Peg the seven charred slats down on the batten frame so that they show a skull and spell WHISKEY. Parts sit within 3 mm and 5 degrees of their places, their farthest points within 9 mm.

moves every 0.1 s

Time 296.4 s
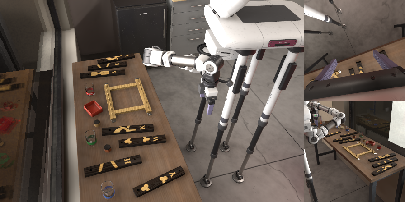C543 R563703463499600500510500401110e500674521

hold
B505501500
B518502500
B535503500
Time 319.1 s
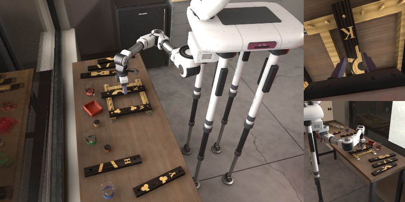C543 R455757552501600501527501404050e508704625

R499467507500506500507
R498468514500512500500
R497476518500516499500
R495485521500519499500
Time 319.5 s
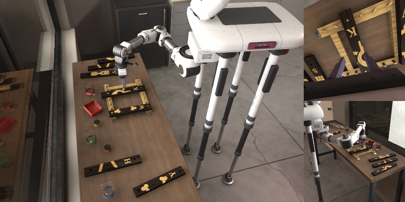C543 R455744556501600501512501401057e511697626

R495490522500520500500
R495494522500520500500
R495496522500520500500
R495499522500520500500
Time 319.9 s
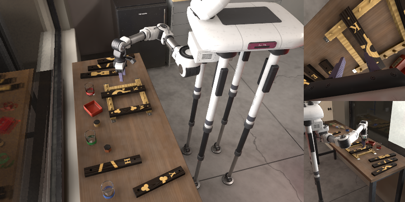C543 R452741565501600500484501401057e516695628

R496500523500520500500
R496500522500520500500
R495500522500520500500
R495500522500520500500
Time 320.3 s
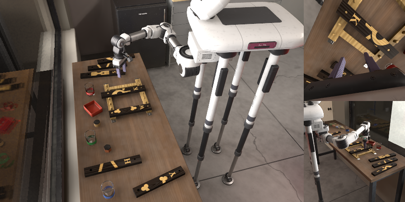C543 R451741573501600500460500408057e521695630

R495500523500520500500
R496500522500519500500
R495501522500519500500
R495501522501520500500
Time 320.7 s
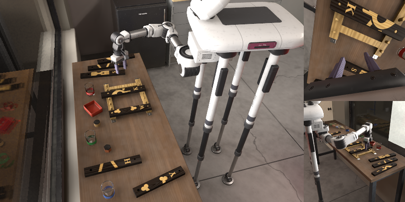C543 R449741582501600499436500423057e525694631

R495500522501520500500
R496500522500520500500
R495500522500520500500
R495500522500520500500
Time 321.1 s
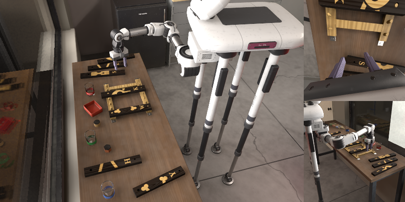C543 R446741592501600499415500447057e527693632

R495500522500519500500
R496500522500520500500
R496500522500520500500
R495500522501520500500
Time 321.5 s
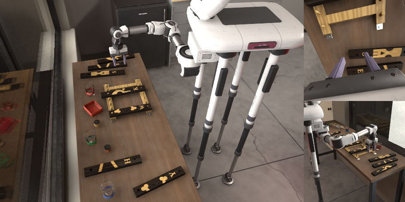C543 R445741600501600499405500469057e529692632

R495500522501520500500
R495500522500520500500
R496501523500520500500
R496501523500519500500
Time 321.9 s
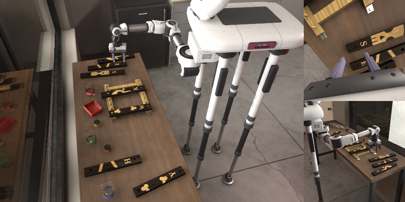C543 R442741611500600499400500501057e530692633

R495500522501519500500
R495500522500520500500
R495500522500520500500
R495500522500520500500
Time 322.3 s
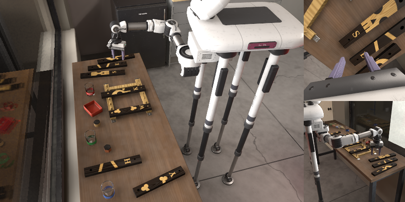C543 R440741620500600499404500529057e530691632

R495500522501520500500
R495500522501520500500
R496500522500519500500
R496500522500519500500
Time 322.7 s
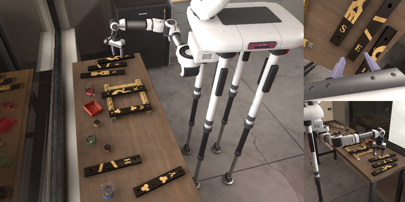C543 R438741629500600499416500554057e529690632

R496501523500520500500
R495501523501520500500
R495502522501520500500
R495503521501520500500
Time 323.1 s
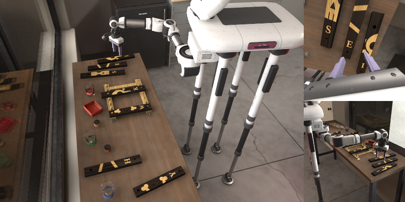C543 R436741638499600500434500575057e527690631

R495505522500520500500
R496508522500519500500
R496511521500519500500
R496515517500515500500
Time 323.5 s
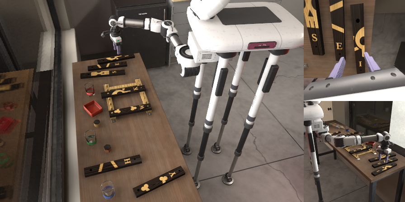C543 R435744647499600500457500590057e524692631

R497517512500511500500
R499513507
R500508503501502500500
hold
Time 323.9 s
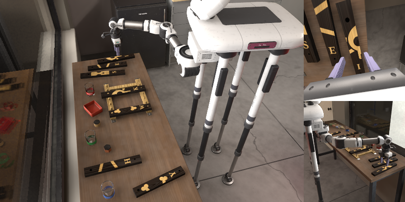C543 R434749650499600500467500594057e523694631

hold
hold
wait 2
R500505500
R499512501
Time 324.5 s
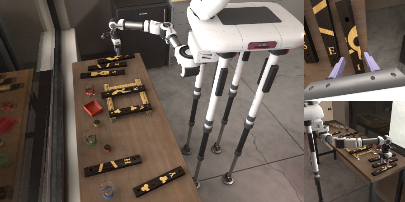C543 R434751650499600501467499594057e523695631

R499522502499500499500
R499527502
R500524500
R500517500
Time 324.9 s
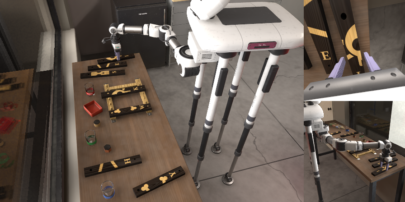C543 R434760651500600500467501594057e522700631

R500508500
hold
hold
R500500500500500500469
hold
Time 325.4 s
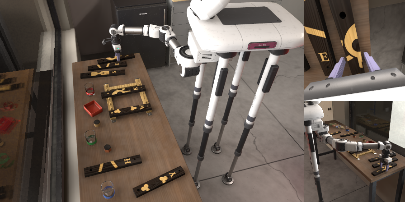C543 R434762651500600500467500594057e522701631

hold
hold
hold
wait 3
R500494500
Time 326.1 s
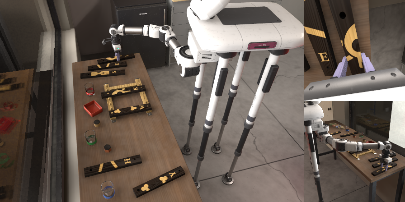C543 R434762651500600500467500594041e522701631

R500486500
R500473500
R501462498
R503455488
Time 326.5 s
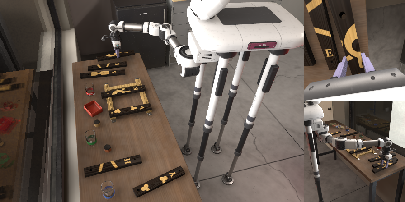C543 R434754651500600500467500594041e522696631

R505456475
R508468460500501500500
R511481451e516489503
R513492445
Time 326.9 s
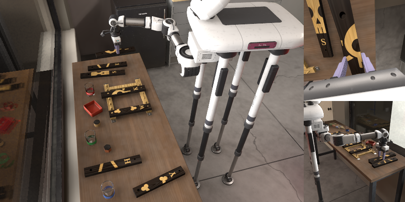C543 R437739636500600500467500595041e527688631

R513497444499501500500
R512500443
R512500443500501499500
R512500442500501499500
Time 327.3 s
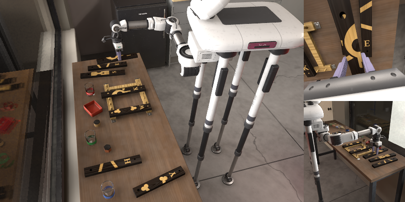C543 R442738613500600500469500595041e531685631

R512500443
R512500443499501500500
R512500443499501500500
R512500443499501500500
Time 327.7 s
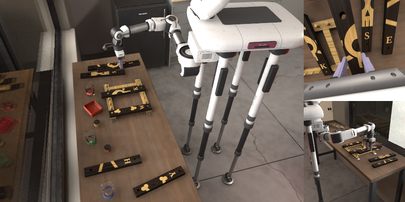C543 R447738593500600500470500595041e529682630

R512499444500501500500
R512499443500501500500
R512500444
R513500444499501500500
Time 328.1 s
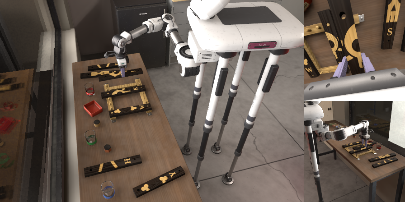C543 R452738567500600501471499596041e522678626

R513500444e472497486
R512500444499501499500e465509486
R511502444500501499500e461510483
R511508449500501500500e464505480
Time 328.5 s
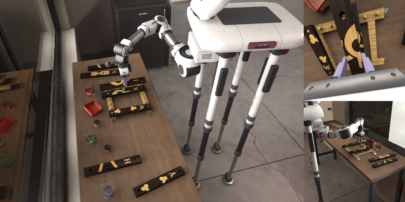C543 R458739544500600500473500596041e509679620

R510513455500501500500
R507518469
R504519483
R501514494
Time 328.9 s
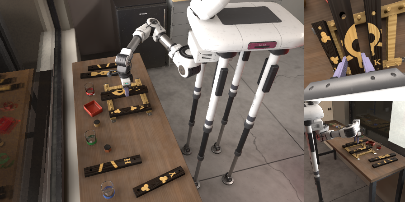C543 R461746531500600500474500596041e499680613

R500507498
R500503500
hold
hold
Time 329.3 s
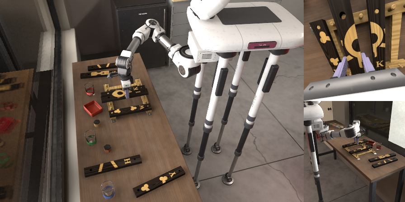C543 R461748530500600500474500596041e498681613

hold
hold
R500504500500500501500
R500509500
R501514500
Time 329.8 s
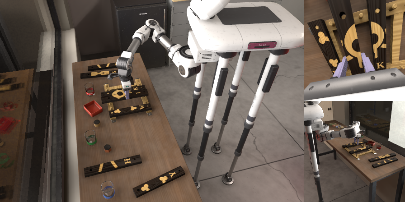C543 R461750530499600500474500596041e498682613

R501516500
R501517500500500501500
R500515500
R500514500
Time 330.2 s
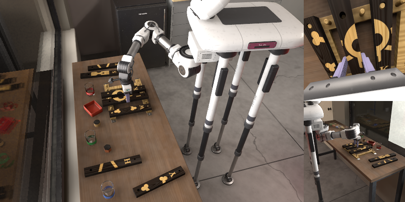C543 R461756530499600500474500596041e497684613

R499515500
R499516500
R500514500
R500512500
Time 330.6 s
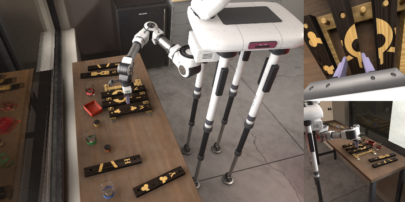C543 R461759530499600500474500596041e496686613

hold
hold
R500506500
R500501501500500500510
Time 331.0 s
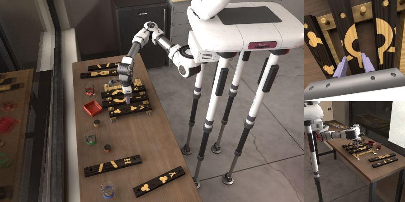C543 R461759530499600500474500596041e496686613

R500500500500500500509
hold
R500499500
hold
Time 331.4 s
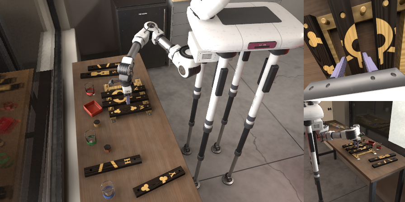C543 R461759530499600499474500596050e497686614

hold
R500500500
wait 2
R500495500
R500488500
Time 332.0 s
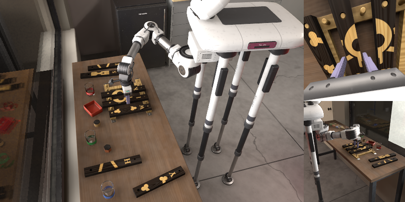C543 R461758530499600499474500596050e497685614

R500475498
R499466492500500500507
R498464478
R496470463
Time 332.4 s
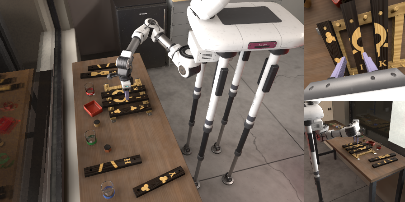C543 R461744525499600499474500596050e496679611

R495481452e467492462
R495491446e460508458
R495498444500499499500e459514454
R495501444e465507451
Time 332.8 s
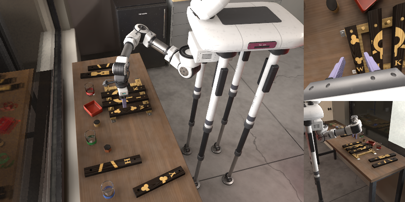C543 R459741506499600499473500596057e481680594

R495501444e471501449
R495500444
R495500444500500500500
R495501444
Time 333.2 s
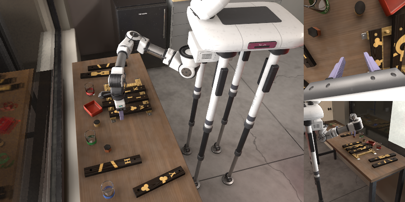C543 R457741483500600500473500596057e471680573

R495500444
R495500444
R495500445500499500500
R495501444
